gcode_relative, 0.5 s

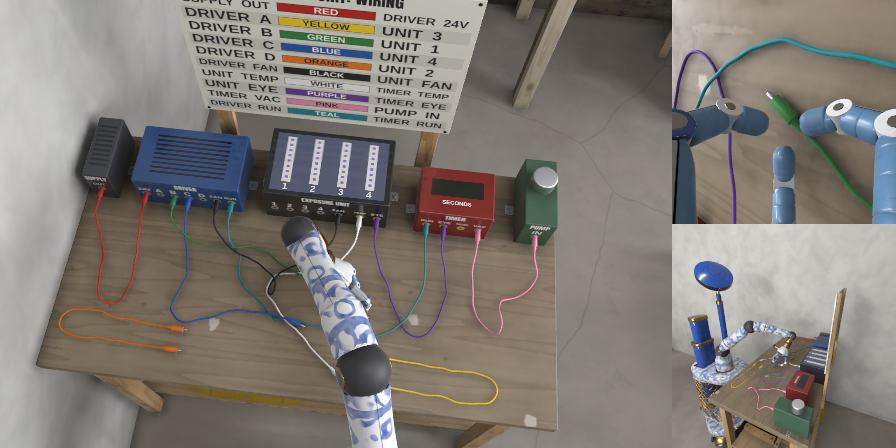R 512 99 25, -27 -51 -81, 38 72 -58, 27, tips 0 -21 133, 19 11 133, -18 11 133. Base. Camera 45 97 1478, 41 4 -91, 12 -99 0

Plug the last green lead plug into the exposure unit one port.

G91 G1 X-3.7 Y-6.1 Z-18.3 A0.2 B0.0 C-4.2 S16.1
M100 (thumb) 0.0 5.2 0.0
M100 (index) -4.7 -2.7 0.0
M100 (middle) 5.8 -2.8 0.0
